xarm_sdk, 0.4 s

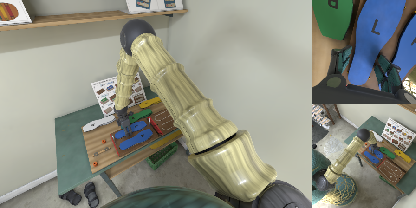R 741 -87 50, 0 0 -100, -99 -14 0, 74. Base. Camera 125 -36 844, 67 -32 -67, -43 -90 0
arm.set_servo_cartesian([741.4, -87.2, 49.5, -180.0, -0.2, -81.7])
arm.set_gripper_position(564)
base.move(0.0, 0.0, 0.0)

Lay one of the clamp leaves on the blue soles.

arm.set_servo_cartesian([736.6, -98.6, 111.0, -178.2, 0.5, -81.7])
arm.set_gripper_position(850)
